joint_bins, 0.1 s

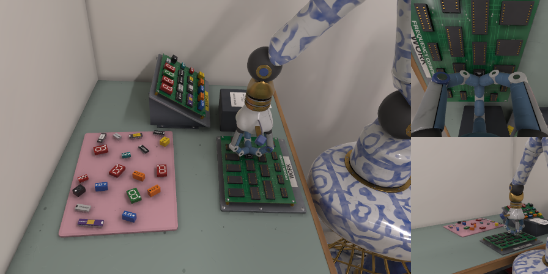R joints 0 12 -8 132 3 36 18, 383 -42 24, 0 0 -100, 88 -48 0, 0, tips 0 -8 129, 7 4 129, -7 4 129. Torso joints 484. Base. Camera 524 604 594, -3 -78 -63, -100 0 6

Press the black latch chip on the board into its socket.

128 128 128 128 128 128 128 0 128 128 128 128 128 128 128 128 128 128 128 128 128
